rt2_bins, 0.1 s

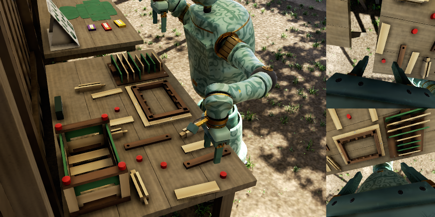R 346 -47 326, 0 0 -100, 0 -100 0, 110. L 423 675 175, 0 0 -100, -6 -100 0, 66. Base. Camera 819 1300 869, -28 -76 -59, -94 34 0

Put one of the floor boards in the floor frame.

0 128 128 128 128 128 128 0 128 128 110 128 128 127 101 128 128 128
